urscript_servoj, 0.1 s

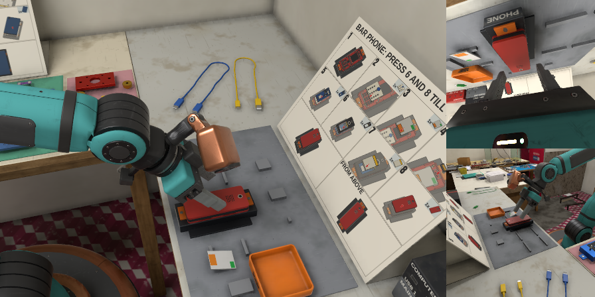R joints 27 -30 138 7 34 -10, 440 -177 70, 58 -22 -78, 36 93 0, 64. Camera 155 -583 649, 44 57 -69, 80 -60 1
servoj([0.4712, -0.5169, 2.4100, 0.1150, 0.5849, -0.1750])
rq_move(107)

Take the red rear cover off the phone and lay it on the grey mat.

servoj([0.4818, -0.5002, 2.4307, 0.1322, 0.5487, -0.2004])
